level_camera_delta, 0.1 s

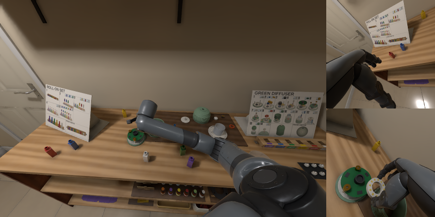R -122 498 464, 1 100 -1, -42 1 91, 31, tips 16 12 124, 26 76 125, 6 45 63, -14 42 57. L -547 320 72, -1 100 -1, 43 -1 -90, 96, tips 17 13 122, 29 -106 123, 6 -107 125, -18 -107 121. Base. Head -25 38. Camera 611, 0 62 79, 100 0 0

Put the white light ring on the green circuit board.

R461513497500500501484t502514499i499487498m500500500r500500500 L500500500500500500500 B500500500 E501500
